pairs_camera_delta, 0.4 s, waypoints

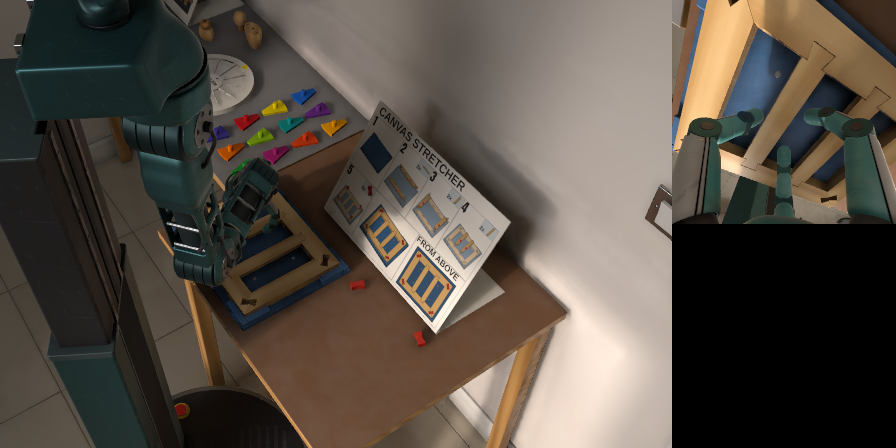R -193 11 1835, 0 63 77, 58 63 -52, 56, tips 0 -37 152, 31 18 153, -31 18 153. Base. Camera 1457, 0 -64 -76

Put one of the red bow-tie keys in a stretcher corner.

position x=+36 y=+2 z=-26 rotation rx=-0.1 ry=+0.0 rz=+0.0 grip=-24 thumb thumb_x=+0 thumb_y=+11 thumb_z=+0 index index_x=-9 index_y=-6 index_z=+0 middle middle_x=+10 middle_y=-6 middle_z=+0 | base forward=+0 left=+0 turn_left=-0.1
